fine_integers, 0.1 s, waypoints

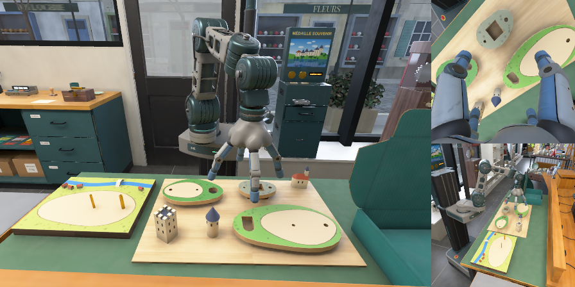R 483 282 162, -1 -1 -100, 92 39 -1, 160, tips 0 -93 158, 93 0 158, 0 93 158, -93 0 158. Base. Camera 976 356 476, -86 -28 -42, -32 95 1
48299,28175,16206,-17317,-26197,229,16040,0,-9332,15754,9317,0,15760,0,9316,15760,-9314,0,15761,0,0,0

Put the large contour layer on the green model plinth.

49562,33867,14206,-18684,-25277,28,16040,0,-9326,15756,9309,0,15763,0,9309,15763,-9309,0,15763,8,0,2
